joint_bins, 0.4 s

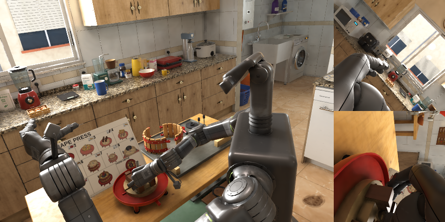R joints 59 22 -76 114 9 -80 9, 496 -9 918, 63 -36 -69, 51 86 1, 23, tips 15 27 124, 24 65 125, 6 65 126, -10 43 56, -22 42 51. L joints 59 41 -1 102 73 -59 77, 543 263 1353, 36 -93 2, -92 -36 -16, 96, tips 15 12 123, 21 -106 124, 4 -106 125, -13 -107 122, -28 -104 102. Torso joints 293. Base. Camera 13 671 1622, 37 -83 -41, -93 -36 -10

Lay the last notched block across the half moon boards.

128 128 128 128 128 128 128 95 128 123 128 128 134 128 128 134 128 128 126 131 128 127 129 128 128 128 128 128 128 128 255 128 128 128 128 128 128 128 128 128 128 128 128 128 128 128 128 128 128 128
